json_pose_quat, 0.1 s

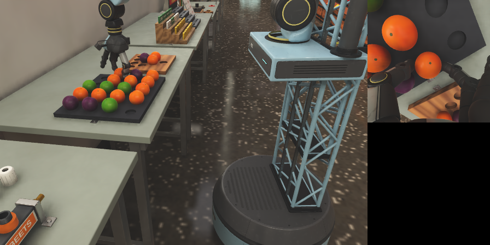R 749 -171 867, 0 0 -100, 64 -76 0, 53, tips 0 -40 176, 30 120 161, 0 35 178, -30 121 160. Camera 448 1068 1318, 1 -86 -51, -100 0 -2
{"arm": {"position": [0.749, -0.171, 0.867], "rotation": [0.001, 0.939, 0.343, 0.002], "gripper": 0.053, "thumb": [0.000, -0.040, 0.176], "index": [0.030, 0.120, 0.161], "middle": [0.000, 0.035, 0.178], "ring": [-0.030, 0.121, 0.160]}}

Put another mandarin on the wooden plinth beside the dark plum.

{"arm": {"position": [0.746, -0.178, 0.894], "gripper": 0.037, "thumb": [0.000, -0.032, 0.174], "index": [0.030, 0.113, 0.167], "middle": [0.000, 0.024, 0.175], "ring": [-0.030, 0.113, 0.166]}}
